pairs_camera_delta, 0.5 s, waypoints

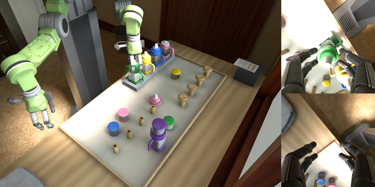R -370 99 791, 0 69 72, -23 -70 67, 60, tips 19 -38 147, 18 38 146, -18 38 146, -18 -38 146. L -31 -143 1007, 1 69 72, -23 -70 67, 56, tips 19 37 146, 18 -36 146, -18 -36 146, -18 36 146. Base. Camera 760, 0 -69 -72

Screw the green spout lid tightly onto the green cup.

R: position x=+0 y=+0 z=+0 grip=+1 thumb thumb_x=+0 thumb_y=+0 thumb_z=+0 index index_x=+0 index_y=+1 index_z=+0 middle middle_x=+0 middle_y=+0 middle_z=+0 ring ring_x=+0 ring_y=-1 ring_z=+0 | L: position x=+0 y=+0 z=+0 rotation rx=+0.0 ry=+0.1 rz=+0.1 grip=-27 thumb thumb_x=+0 thumb_y=-10 thumb_z=-1 index index_x=+0 index_y=+13 index_z=-1 middle middle_x=+0 middle_y=+13 middle_z=-2 ring ring_x=+0 ring_y=-13 ring_z=-2 | base forward=+0 left=+0 turn_left=+0.0
